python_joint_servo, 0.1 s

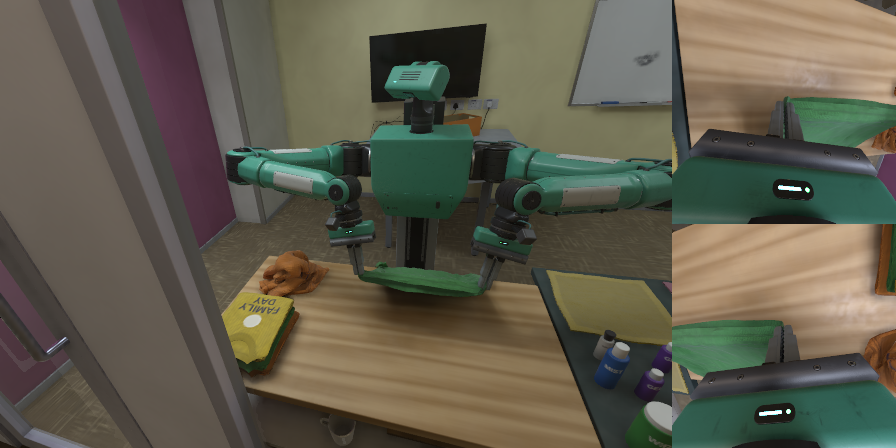R joints 104 44 -97 120 -93 72 -105, 542 -120 961, 27 20 -94, 6 -98 -19, 3. L joints 98 53 -89 120 -94 76 -113, 546 180 967, 29 -22 -93, -6 -98 21, 3. Torso joints 542. Base. Camera 1184 41 1458, -83 -28 -48, -28 96 -7
right.servo_j([1.811, 0.770, -1.693, 2.086, -1.625, 1.253, -1.832])
right.gripper.move(0.003)
left.servo_j([1.706, 0.928, -1.557, 2.103, -1.632, 1.318, -1.978])
left.gripper.move(0.003)
torso.move(0.542)
base.move(0.000, 0.000, 0.000)

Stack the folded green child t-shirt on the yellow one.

right.servo_j([1.767, 0.753, -1.710, 2.022, -1.676, 1.212, -1.871])
right.gripper.move(0.005)
left.servo_j([1.660, 0.900, -1.568, 2.036, -1.684, 1.285, -2.015])
left.gripper.move(0.006)
torso.move(0.543)
